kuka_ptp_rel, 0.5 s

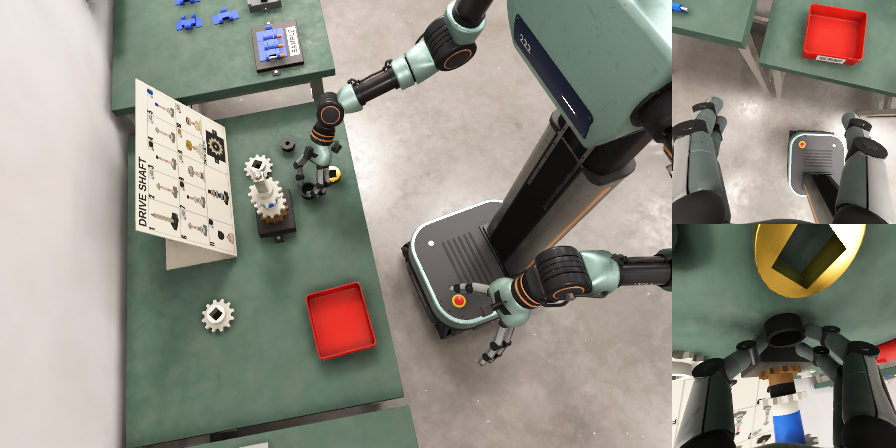R joints 5 10 67 43 -47 -134, 532 -232 24, 49 36 -80, -43 89 14, 34, tips 0 -27 145, 12 29 147, -12 21 145. L joints -39 24 138 9 -68 109, 330 280 203, 50 0 -87, 0 -100 0, 126, tips 0 75 145, 12 -74 147, -12 -74 147. Torso joints 858. Base. Camera 584 381 1155, -7 -39 -92, -94 34 -7

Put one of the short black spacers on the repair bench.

R: PTP_REL {A1 -1.16, A2 0.43, A3 4.27, A4 -1.40, A5 -2.30, A6 2.81}
R: GRIP(45.0)
R: SET_thumb({thumb_x 0.0, thumb_y -12.9, thumb_z 1.7})
R: SET_index({index_x 0.0, index_y 14.3, index_z 1.8})
R: SET_middle({middle_x 0.0, middle_y 8.5, middle_z 0.6})
